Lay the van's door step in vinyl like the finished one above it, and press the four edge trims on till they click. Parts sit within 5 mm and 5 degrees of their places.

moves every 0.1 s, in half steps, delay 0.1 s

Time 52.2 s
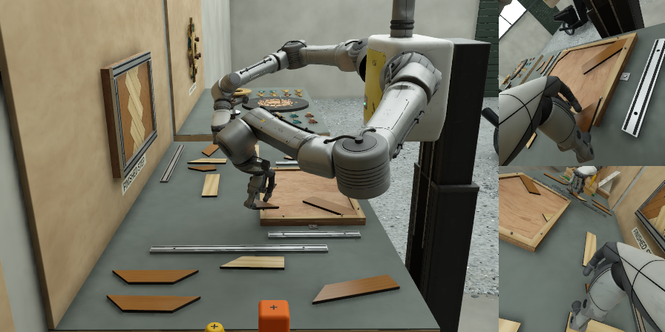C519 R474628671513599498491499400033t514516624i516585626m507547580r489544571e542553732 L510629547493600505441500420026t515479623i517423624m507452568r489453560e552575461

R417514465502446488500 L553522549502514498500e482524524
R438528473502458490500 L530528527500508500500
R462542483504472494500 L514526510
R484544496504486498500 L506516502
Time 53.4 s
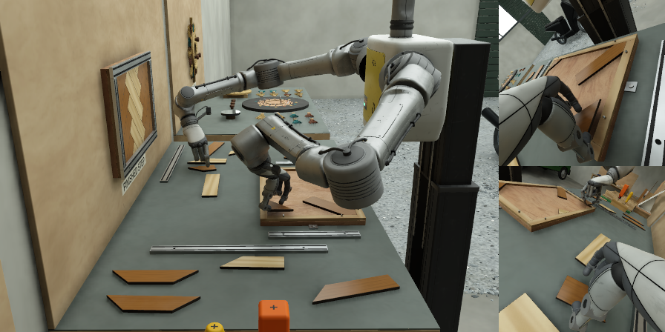C519 R460639665520598505524500403033t514516624i516585626m507547580r489544571e521564705 L517635554494600505435500424026t515480623i517423624m507452568r489453561e551579464

R504516504500502500500 L500508500t501488497
R502524502 L500510500498504498500t501488497
R502520502 L502508500t501488497
R502512500 L502506500t501488497
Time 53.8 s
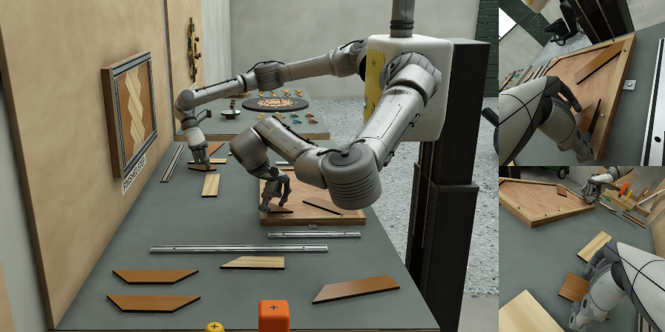C519 R460643665520598505524500403033t514516624i516585626m507547580r489544571e521567704 L517637554496600505433501425026t515479622i517423624m507452568r489453561e550580465

L502508500t501488498
R504500500 L502506498t501488498
L500502496t501488498
Lt501488497
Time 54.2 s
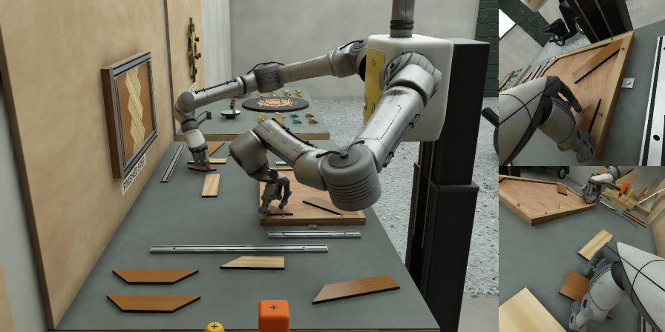C519 R460644665520598505524500403033t514516624i516585626m507547580r489544571e521567703 L517639554496600505433501425026t515479623i517423624m507452568r489453561e550581465

Lt501488497
L500498500t501488497
hold
hold
hold
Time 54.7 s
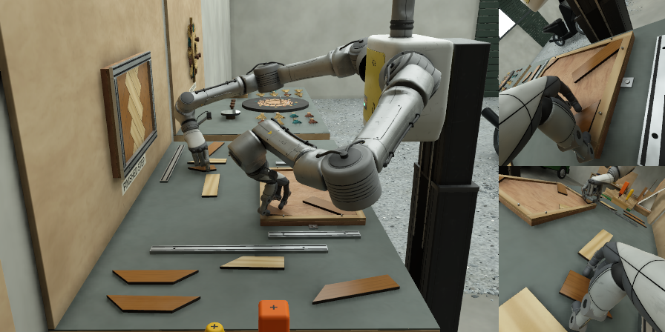C519 R460644665520598505524500403033t514516624i516585626m507547580r489544571e521567703 L517639554496600505433501425026t515479622i517423624m507452568r489453561e550581465

hold
L502500500t501488497
Lt501488497
Lt501488497
Lt501488498
Lt501488498
Rt500502499i500498498 Lt501491499i502510497
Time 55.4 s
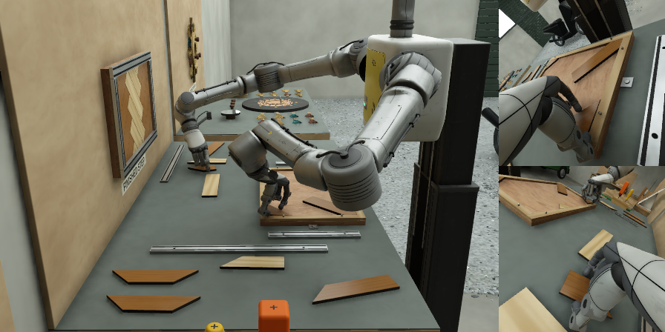C519 R460644665520598505524500403033t514516624i516585626m507547580r489544571e521567703 L517639554496600505433501426026t515479623i517423624m507452568r489453561e550581465

Rt501505499i501495498 Lt500497499i500503499
Lt500501500i500499500
Rt501503499i501496499
Ri500495500 Lt500502500i500498500
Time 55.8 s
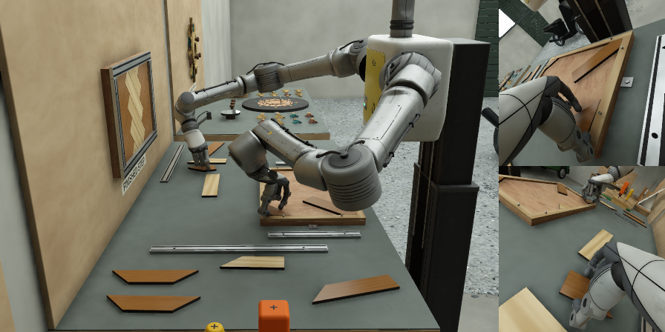C519 R460644665520598505524500403027t515521623i517580624m507547580r489544571e521567703 L516639554496600505433501425026t515480623i517422624m507452568r489453561e550581465

Rt499497501i500499499 Lt499503501i499496500m500501502r500501502
Rt499502501i500495499m500500499r500500499 L502498500t499505503i499494501m500501504r500501503
Rt500503501m500500497r500500497 Lt499504502i499495501m500500506r500501505
Rt500505499i500495499m500500496 Lt499504502i500497501m500500507r500501506
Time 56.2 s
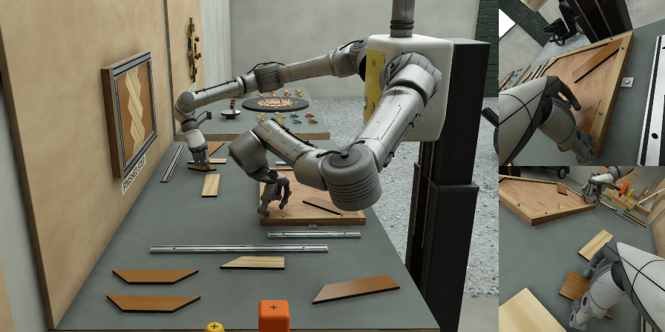C519 R460644665520598505524500403026t514520623i517577623m507547579r489544570e521567703 L517638554496600505433501425032t514482624i516416625m507453572r489455564e550581465

Rt500504498r500500497 Lt499504502m500500507r500501506
Ri501495499m500500497r500501497 Lt499504502m500501505r500501505
R502496500t500504499 L500494498t499505502m500500503r500501503
R502494500t500506499i501493499m500500498 L500484498m500500502
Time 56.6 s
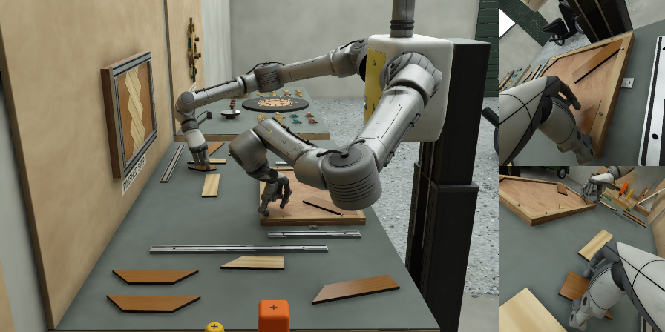C519 R460643665520598505524500403026t515520622i517577623m507547575r489545566e520567703 L517638554496600504433500425034t514485626i516416625m507453579r489456570e550581465

R502486500t500508499i501492498m500500498r500500498e494488496 L500470498500498498500t500502500
R504476500t501509498m500500498 L500458496500494498500t501498498
R504460500t500510498i501491497m500501498r500501498 L490462484500482500500t501496498
R506450496t501510498i502490497m500501498r500501498 L481472472500468500500
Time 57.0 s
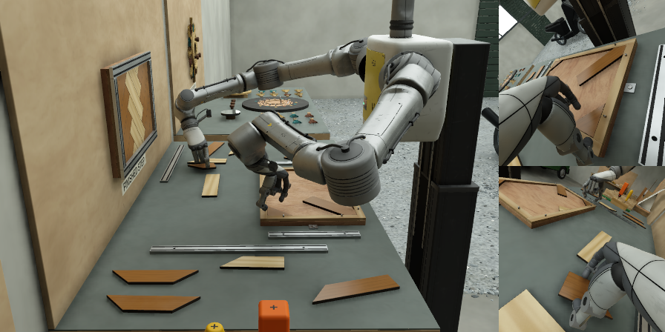C519 R460639665520598505524500403026t515520622i517577624m507547572r489545564e521564705 L515631552496600504438501422034t514485625i516416625m507453580r489456571e550576463

R514444488500492500500t501511498i502489496m500501498r500501498 L473482462498456496500
R530446475500484500500t501512498i502488496m500500498r500500498 L469488455498448496500
R553460453500470500500t501513498i501487496m500500498r500501498 L463492449498442496500
R573476435500460500500t501513498m500500498e498486502 L463496445498440496500
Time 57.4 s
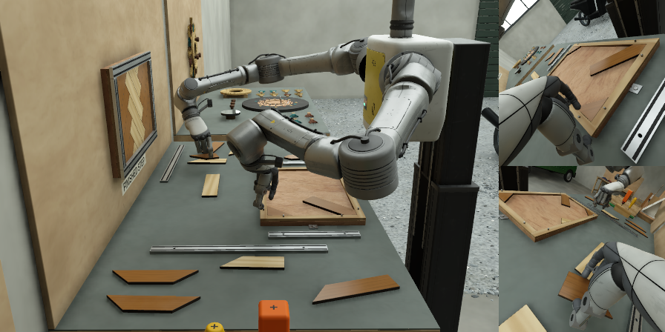C519 R466629660519598507534500406026t515520623i518577624m507548570r489546562e522559709 L509628543498600502469501405033t514483625i516416625m507453580r489456571e559571456

R589488422500452498500t501513497r500501499e490492490 L461496443498438498500
R595494418500448498500e486500482 L461498445500436498500
R598498416500446498500e484510474 L459498445500436498500
R598500416500446498500t501513497i502487495m500500499r500500499e481508468 L461500445500438496500
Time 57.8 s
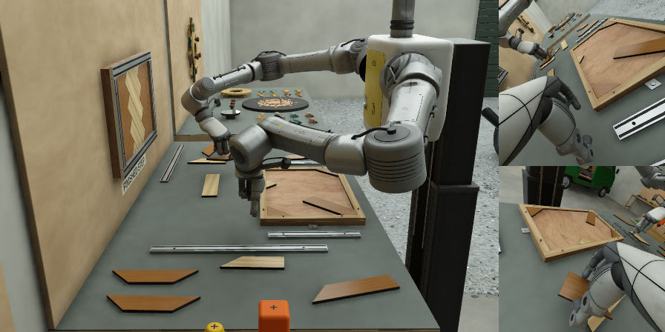C519 R484628644515598514566501424026t515520623i517577624m507548569r489547561e521557708 L500628531501600501514501401033t514483625i516416625m507453580r489456571e568566451

R598500414498446498500e477510460 L461500445500438496500
R598500414498444498500e471512447 L461500445500438498500
R600500416500444498500t501513497e469514437 L459498445500438498500
R600500416500446498500t501513497e467512429 L461498445502438498500
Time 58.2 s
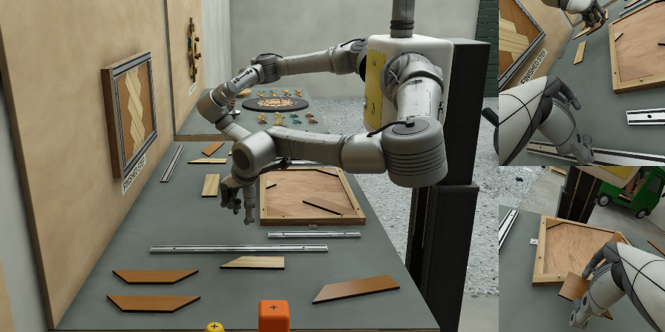C519 R504628627509598519590501456026t515520623i517577624m507548568r489547560e516559699 L492628519503600502556500417033t514483625i516416625m507453580r489456571e574563448

R598500416500448498500t501513497 L461498445502436498500
R597500418500446498500t501513497 L461500445502436498500
R597498418500446498500t501513497 L461500445502436498500
R597498418500446498500t501513497 L461500445502438500500
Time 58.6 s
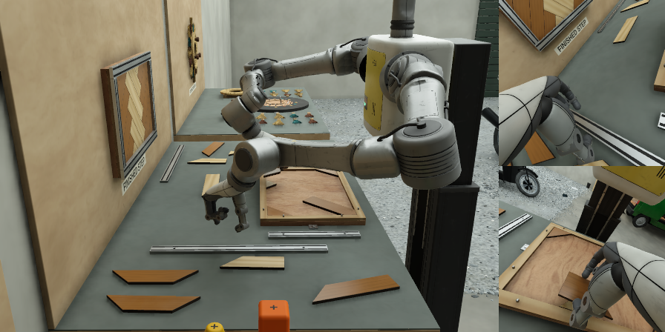C519 R524628610501598522600500493026t515520623i517577624m507548568r489547560e510562680 L484628507504600507587500450033t514483625i516416625m507453580r489456571e579564447

R599500420500446498500t501513497 L461498445502438500500
R597500420498448498500t501513497 L461500445502436500500
R597498420498448498500t501513498e496510362 L461500447502436500500
R597500420500448498500t501513498 L461500447502436500500
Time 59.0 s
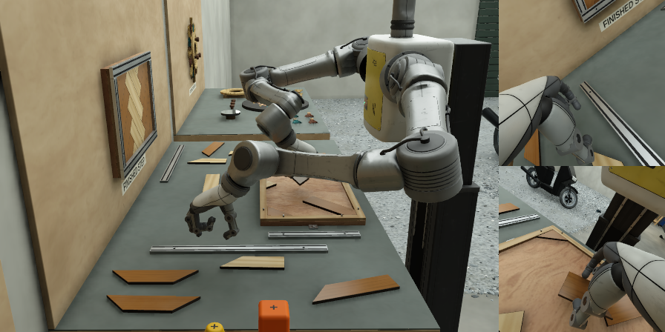C519 R544628593494598521595499532026t515520623i517577624m507548568r489547560e508566654 L475628496501599511600500493033t514483625i516416625m507453580r489456571e580572448

R593502422500448500500t501513498 L463498447502436502500
R589506428500452500500t501513497e527496360 L463498447502436502500
R575514439498460498500e528480378 L463498447502438502500
R559522455498470498500e530488405 L461498447502438502500
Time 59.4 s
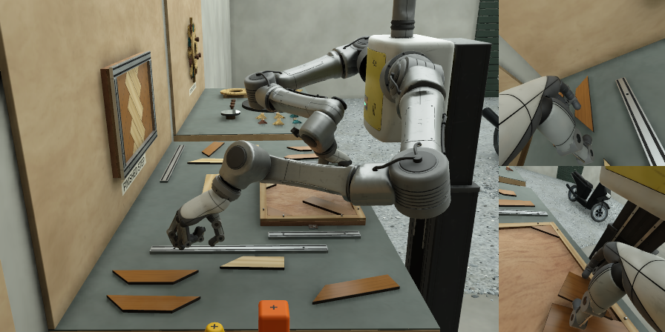C519 R562630578487597519579499562026t515520623i517576624m507548568r489547560e513565625 L467628484495599513593500537033t514483625i516416625m507453580r489456571e576580452

R532526477498482500500e521508450 L461500447502436502500
R512526492e512516480 L461498449500436502500
R502516502 L461498451500436502500
L461500451500436502500
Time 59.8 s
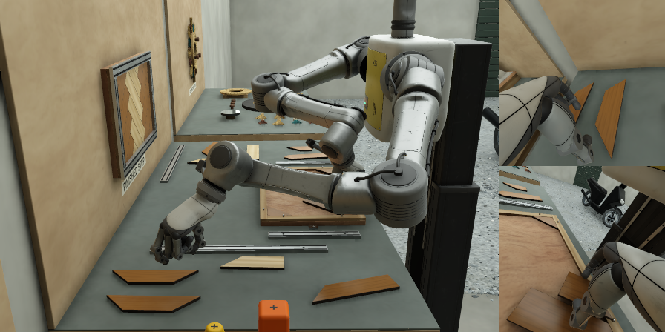C519 R566635574486597517573499568026t515520623i517576624m507548568r489547560e516566618 L459628472488599512567499574033t514483625i516416625m507453580r489456571e567587458

L463502449500436504500
R502498502500500500500 L463504449500438504500
L463508451500438504500
L465514457500442502500
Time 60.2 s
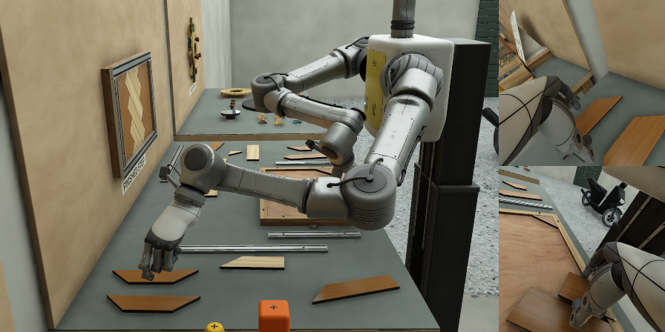C519 R566635575486598517573499568026t515520623i517576624m507548568r489547560e516566618 L450629460482598507529499596033t514483625i516416625m507453580r489456571e555591467

L475526470498456502500
L484538482496472502500e463508535
L494540492496486500500
L500530500498494500500
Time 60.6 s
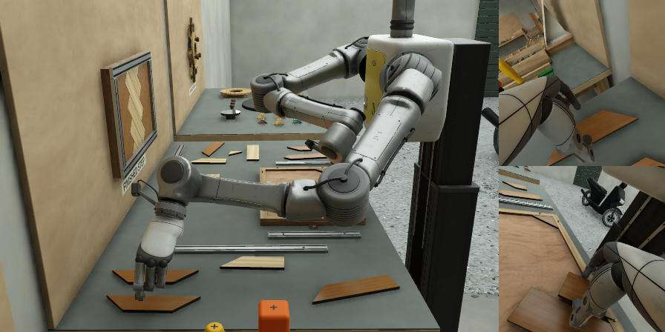C519 R566635575486598517573499568026t515520623i517576624m507548568r489547560e516566618 L446637454480598501506500600033t514483625i516416625m507453580r489456571e548593474

L502516504
hold
hold
hold
L504498502
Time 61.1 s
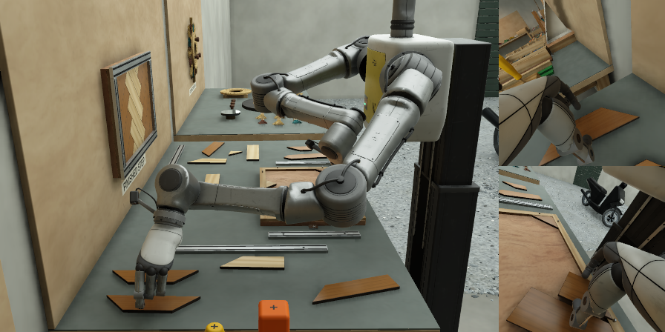C519 R566635575486598517573499568026t515520623i517576624m507548568r489547560e516566618 L446639454480598501505500600033t514483625i516416625m507453580r489456571e547594475

hold
R502504502500500504500 L502502504500500502500
R504510502502500506500 L502506506500502502500
R504510502 L502512506
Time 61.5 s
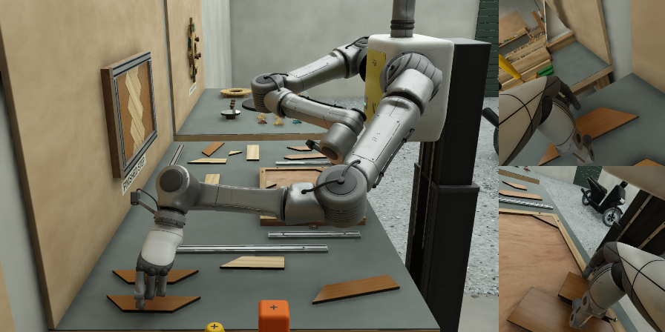C519 R566636575484597518573500568026t515520623i517576624m507548568r489547560e517566617 L446640455479598501506500600033t514483625i516416625m507453580r489456571e548595475

R504506502500500502500 L502514504
R502506502 L502514502
R502508502 L502510502
R504506498 L502504502
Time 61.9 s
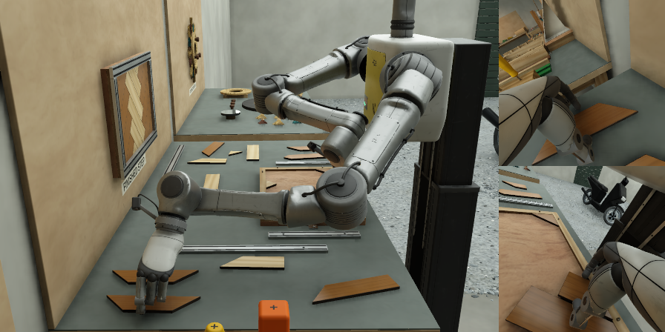C519 R566638575483597518573500568026t515520623i517576624m507548568r489547560e517567617 L446643455479598501506500600033t514483625i516416625m507453580r489456571e548596476

R504502496
hold
R502498500
hold
hold
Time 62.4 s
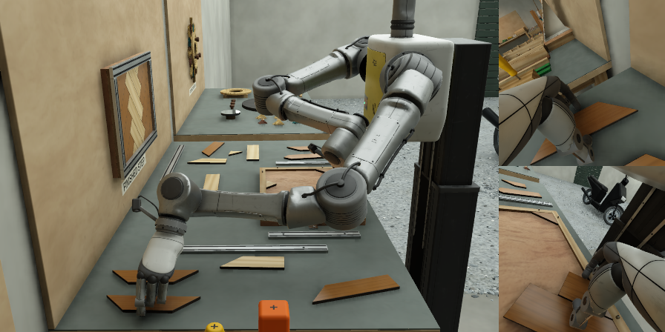C519 R567639574483597518573500568026t515520623i517576624m507548568r489547560e518568616 L446644455479598501506500600033t514483625i516416625m507453580r489456571e548596476

hold
hold
L504496502
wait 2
L502496504
hold
Rt501510498i502490496 Lt500500499i500502498
Rt500503500i500496499 Lt501496497i501505498
Rt500500501i500501500 Lt501496498
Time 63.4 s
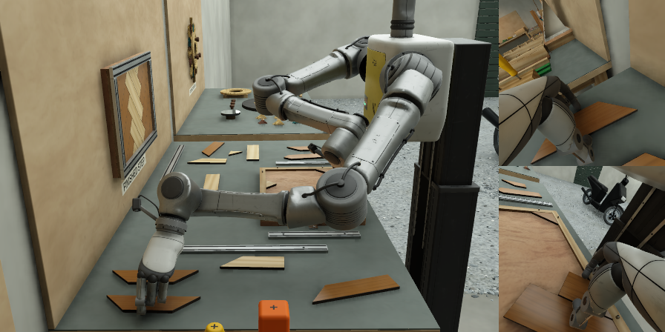C519 R567639574483597518573500568026t514519623i517576624m507548568r489547560e518567616 L446643455479598501506500600031t514482623i517418624m507453580r489456571e548596476

Rt500499501 Li501505500
Rt500498501i500502500 Lt500498500i500505500
Rt500498502 Lt500498500i500505500
Rt499495504i500503500 Lt500500501i500501499
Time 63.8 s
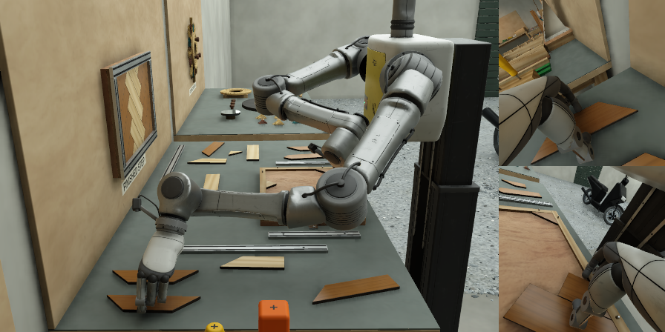C519 R567638574483597518573500568027t514519624i517578624m507548568r489547560e518567616 L446643455479598501506500600026t515480622i517423624m507453580r489456571e548596476

Ri499503500 Lt500496500i500504499m500500498r500500499
Rt499494503 Lm500500497r500500497
Rt499494501 Lt500495498i500505499m500500496
Rt499492500 Lt500494498i501506498m500500497r500500497
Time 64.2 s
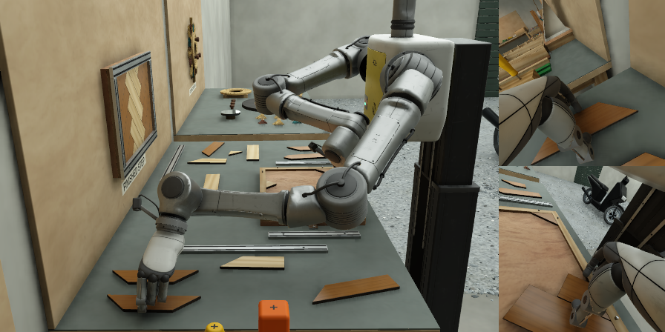C519 R567638574483597517573501568029t514520626i516581624m507548568r489547560e517567616 L446643455479598501506500600026t515480623i517423623m507453577r489456568e548596476

Rt498489500 Lt500492498i501508498m500500497r500500497
Rt498487500 Lt500491498i501509498m500500497r500500497
R500496500t498486500 L502496500t501490498m500500497r500499497
R500486500 L502492500t501489498i502510497m500500497
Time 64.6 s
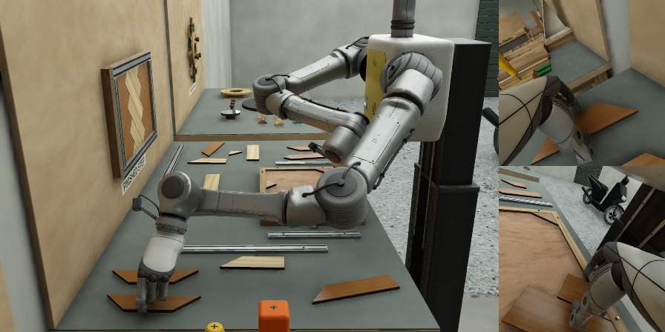C519 R567638574483597517573501568037t513512626i516581624m507548568r489547560e517567616 L446643455479598501506500600026t515480622i517423624m507453573r489456565e548596476

R500470502t499495501i500501500m500500501r500500501 L502484500t501488498i502511497m500500497r500499498
R500458508500502500500t501506501i500504502m500499506r500498505 L502474502t501487497i502512496m500500497r500499498
R487460530498510498500t502509500 L502460504t500489498i501511497m500499497r500499498
R473468554498520498500t502508498m500500506r500499506 L504448506t500493499i500507498r500499498
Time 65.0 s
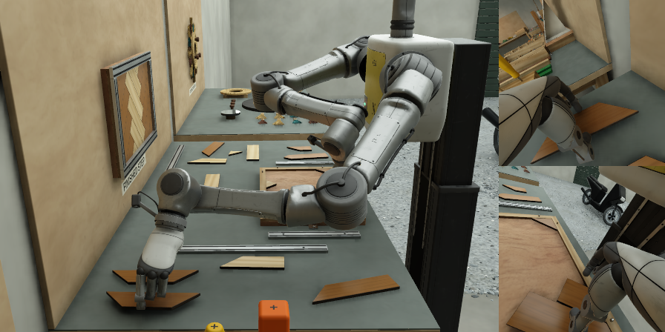C519 R565631576484597517575501566038t513512627i516584625m507547572r489545564e515563620 L446639455479598501506500600026t515480622i517423624m507453570r489455562e548595475

R459480577496528496500t501505497m500500506r500499506 L512442518500510500500t500491498i501509497m500499498
R450488589494532496500m500500506r500499505 L521444536500522500500t501490498i502510497e525484468
R446494599494536496500r500499504 L537458557500538500500t501489498i502511497
R442498605494538496500 L551476575500550500500t501488497i502512496r499499499
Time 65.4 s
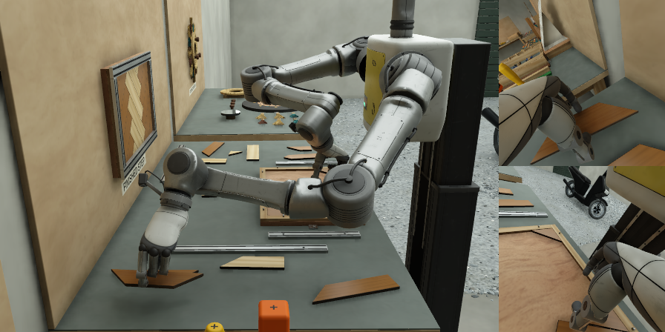C519 R555628593490598516588501548033t514516624i516585626m507547579r489544570e507561647 L450629462479598504520500598026t515480623i518423624m507452568r489454561e553592469

R440500607494540496500m500500501 L558490589500560500500t501487497
R438500609494540498500 L562496597500564500500t501487497e567498461
R438498611494540500500 L562498599502564500500t501487497i502513495e563490463
R440498611492540500500 L564500599502566498500t501487497e557488467
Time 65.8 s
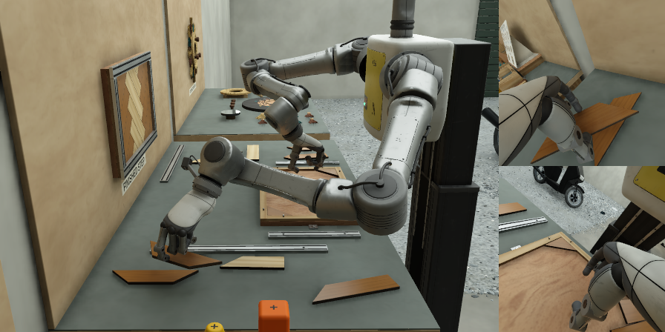C519 R542628615497599513598500520033t514517624i516585626m507547580r489544571e510559683 L461628481482598512559501580026t515480622i518423624m507452568r488453560e568592461

R440500609492540500500 L564500599502566498500t501487497e549486471
R440500609494540500500 L564500599502566500500t501487497e540482475
R440500611494540500500 L564500601502566500500t501487497e534480477
R440498609492538502500 L564500601502566500500t501487497
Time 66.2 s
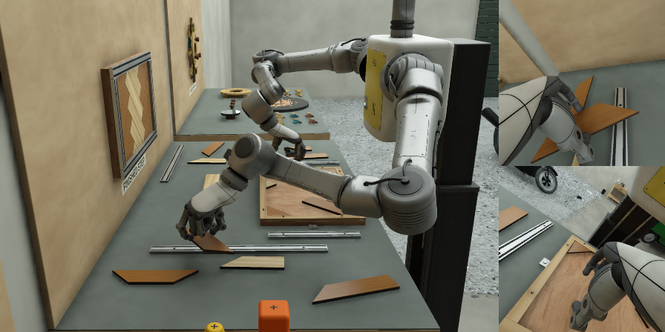C519 R529628637501600507600500491033t514517624i516585626m507547580r489544571e523554712 L474628502490598518589501545026t515480622i518423624m507452568r488453560e577589456

R440500609492538502500e572468589 L564500601502566498500t501487497
R440500609494540502500 L564498601502566498500t501487497
R440500609494540504500 L564498599502566500500t501487497
R442498609494540504500 L566500601502566500500t501487497
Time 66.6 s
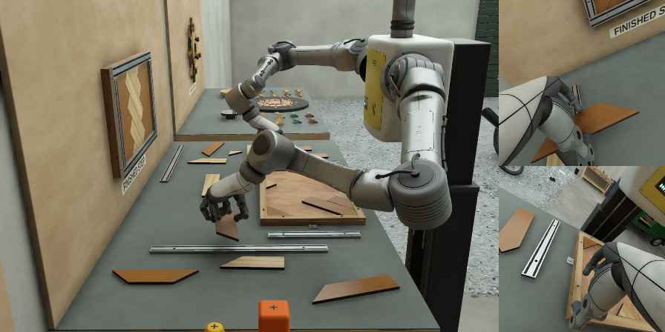C519 R516628659501600501593500463033t514517624i516585626m507547580r489544571e538548729 L487628523499598520600501500026t515480622i518423624m507452568r488453560e580585453

R442498609494540504500 L568500603502566498500
R440500611494540506500 L568498603502566498500
R440500609494540506500e538486525 L568498601502566498500
R442498609496540506500 L570498601502566500500
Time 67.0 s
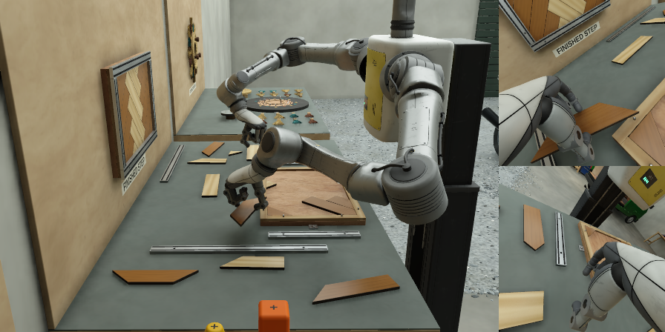C519 R502628681498600496579499438033t514517624i516585626m507547580r489544571e549545738 L500628544509598518590500456026t515480622i518423624m507452568r488453560e574583454

R442498607496540508500 L572500603502566500500
R444502605496538508500 L572500603502564498500
R444506601496538508500 L572498603502566498500
R450516593498536506500 L572498603502566498500
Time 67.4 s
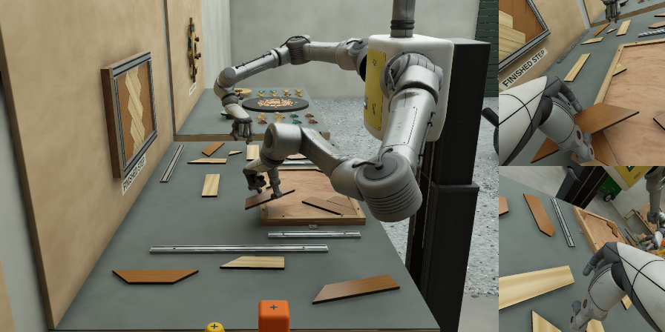C519 R490629703492599493558499419033t514517624i516585626m507547580r489544571e554546741 L515628565516598513561501420026t515480622i518423624m507452568r488453560e562584460

R463530569498526506500e490518494 L574498603500566498500
R479544540500514504500 L576498605500566498500
R490542514502506502500 L578498605502566498500
R498532502502502502500 L578498603502564498500
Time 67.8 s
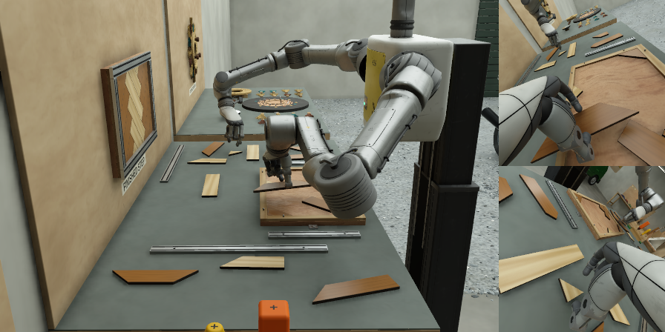C519 R483637714489599493547499412033t514517624i516585626m507547580r489544571e552550739 L529628586520598504519500402026t515480622i518423624m507452568r488453560e543589474

R502516496 L580498603502566500500
L580498603500566500500
L580498605500564498500
L580498605502564498500
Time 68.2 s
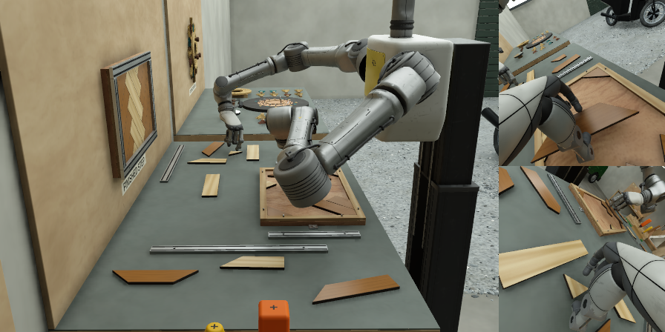C519 R483639714488599494547500412033t514517624i516585626m507547580r489544571e552552739 L545629608520598494473500404026t515480622i518423624m507452568r488453560e525592500

L578502599502562498500
L576506593502560500500
L565514579500550500500
L551520561500538500500
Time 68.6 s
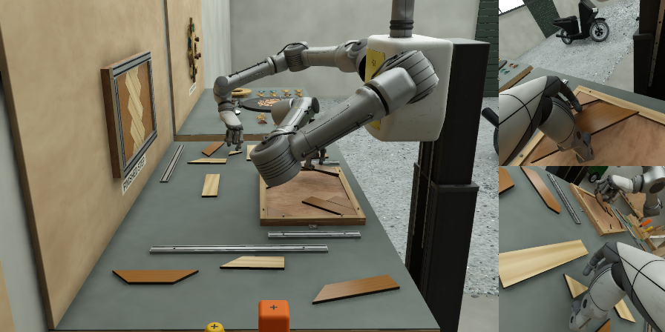C519 R483639714488599494547500412033t514517624i516585626m507547580r489544571e552551739 L559630627516598486436500423026t515480622i518423624m507452568r488453560e516591531

L529526535502522498500
L514524512
L504514498502502500500
L502504496
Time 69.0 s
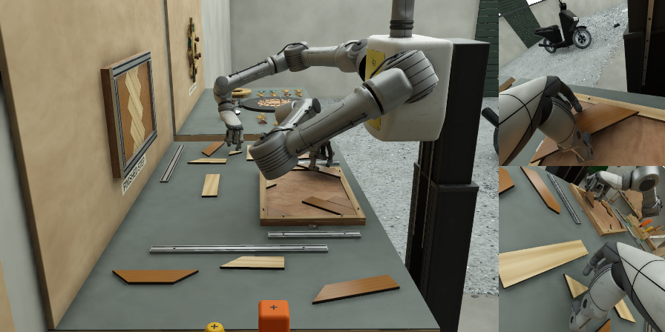C519 R483639713488599494547500412033t514517624i516585626m507547580r489544571e552551739 L562635632516598485428501430026t515480622i518423624m507452568r488453560e516593539

hold
hold
hold
hold
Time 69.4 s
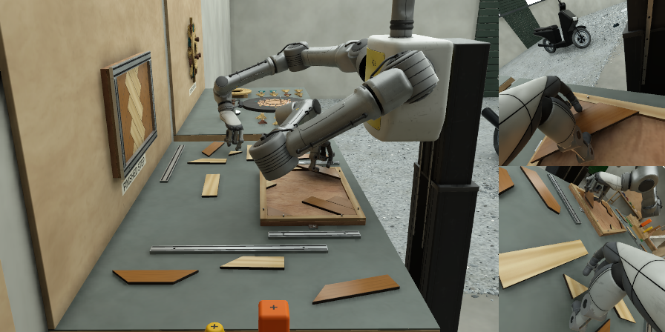C519 R483639714488599494547500412033t514517624i516585626m507547580r489544571e552551739 L562635632515598485428500431026t515480622i518423624m507452568r488453560e516593539

R502496496 L500500496
hold
R502496496 L502500496
hold
hold
